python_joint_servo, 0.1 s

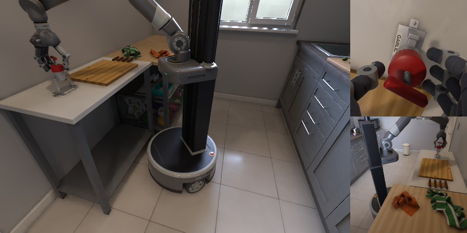R joints 13 39 7 71 -28 83 -4, 712 -106 1005, 1 0 -100, 90 -44 1, 74, tips 0 -51 176, 30 37 178, 0 46 178, -30 37 178. Torso joints 717. Base. Camera 478 989 1315, -32 -76 -56, -93 38 1
arm.servo_j([0.235, 0.687, 0.118, 1.233, -0.489, 1.444, -0.078])
arm.gripper.move(0.074)
arm.move_thumb(0.000, -0.051, 0.176)
arm.move_index(0.030, 0.037, 0.178)
arm.move_middle(0.000, 0.046, 0.178)
arm.move_ring(-0.030, 0.037, 0.178)
torso.move(0.717)
base.move(0.000, 0.000, 0.000)

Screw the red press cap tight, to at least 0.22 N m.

arm.gripper.move(0.073)
arm.move_thumb(0.000, -0.049, 0.176)
arm.move_index(0.030, 0.046, 0.178)
arm.move_ring(-0.030, 0.046, 0.178)
